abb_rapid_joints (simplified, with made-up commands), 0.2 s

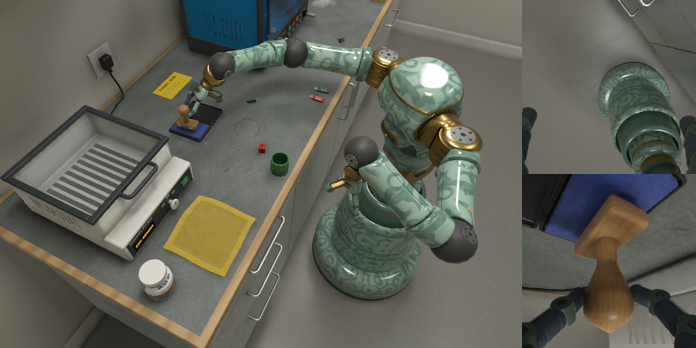R joints 107 33 -80 56 67 -66 -61, 659 -230 931, 67 -4 -74, 7 100 0, 24, tips 0 -19 96, 0 17 96. L joints 101 56 -63 118 103 -113 154, 363 187 917, 0 0 -100, 0 -100 0, 83, tips 0 50 96, 0 -49 97. Torso joints 210. Camera 699 570 1629, -19 -58 -79, -95 32 -1
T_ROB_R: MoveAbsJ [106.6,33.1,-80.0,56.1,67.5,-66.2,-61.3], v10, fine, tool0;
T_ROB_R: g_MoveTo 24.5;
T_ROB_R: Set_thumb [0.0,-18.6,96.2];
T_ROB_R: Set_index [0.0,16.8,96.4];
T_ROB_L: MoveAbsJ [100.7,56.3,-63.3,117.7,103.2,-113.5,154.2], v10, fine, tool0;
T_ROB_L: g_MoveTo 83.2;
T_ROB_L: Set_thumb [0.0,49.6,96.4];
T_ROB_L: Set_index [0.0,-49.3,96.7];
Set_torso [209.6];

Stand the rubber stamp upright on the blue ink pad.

T_ROB_R: MoveAbsJ [105.6,33.6,-80.0,57.2,66.8,-65.5,-60.5], v50, fine, tool0;
T_ROB_R: g_MoveTo 10.0;
T_ROB_R: Set_thumb [0.0,-14.6,94.7];
T_ROB_R: Set_index [0.0,10.3,94.4];
